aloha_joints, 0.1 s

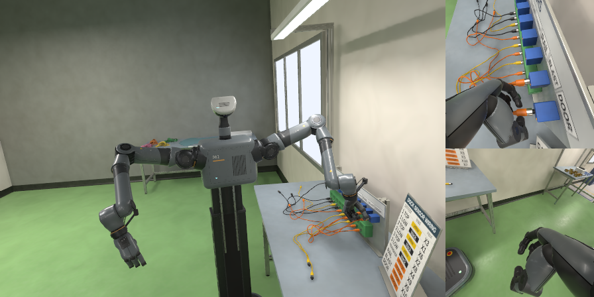R joints 14 106 -39 106 123 -47 -16, 424 -450 194, -38 17 -91, 89 34 -31, 12, tips 18 26 107, 26 66 109, 6 44 75, -13 40 67. L joints -9 115 -33 119 81 -52 -134, 367 583 165, 52 38 -77, 80 10 59, 8, tips 18 -29 108, 25 -63 109, 6 -44 75, -13 -40 67. Torso joints 811. Base. Camera 1475 -226 849, -97 14 -22, 16 98 -9
[-0.151, 2.012, -0.576, 2.072, 1.422, -0.901, -2.345, 0.08, 0.018, -0.029, 0.108, 0.025, -0.063, 0.109, 0.006, -0.044, 0.075, -0.013, -0.040, 0.067, 0.252, 1.848, -0.680, 1.856, 2.149, -0.821, -0.273, 0.13, 0.018, 0.026, 0.107, 0.026, 0.066, 0.109, 0.006, 0.044, 0.075, -0.013, 0.040, 0.067, 0.811, 0.000, 0.000, 0.000]

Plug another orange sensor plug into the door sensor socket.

[-0.153, 2.005, -0.577, 2.066, 1.414, -0.899, -2.346, 0.08, 0.018, -0.029, 0.108, 0.025, -0.064, 0.109, 0.006, -0.044, 0.074, -0.013, -0.040, 0.067, 0.252, 1.848, -0.680, 1.856, 2.149, -0.821, -0.272, 0.13, 0.018, 0.026, 0.107, 0.026, 0.067, 0.109, 0.006, 0.044, 0.074, -0.013, 0.040, 0.068, 0.811, 0.000, 0.000, 0.000]
